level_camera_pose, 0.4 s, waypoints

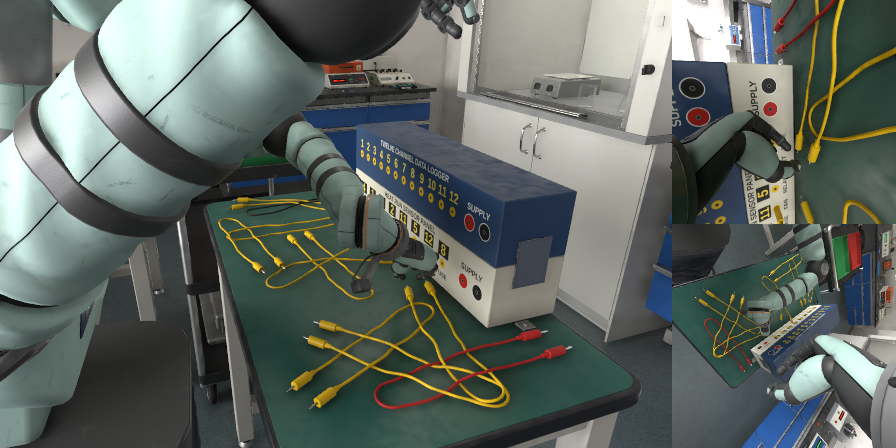R 117 6 502, 54 80 -26, -24 44 87, 8, tips 13 25 105, 13 54 105, 6 37 63. L 126 409 732, -3 76 64, -100 -2 -2, 8, tips 13 -24 104, 13 -54 105, 5 -37 62. Base. Camera 458, 0 39 92, 100 1 0
R529501376554580474476544587008t500500500i500500500m500500500 L531602433497576564400498498008t500500500i500500500m500500500 B500500500

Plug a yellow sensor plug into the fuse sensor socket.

Rm500501499 L531612433497576564400498498008i500500501
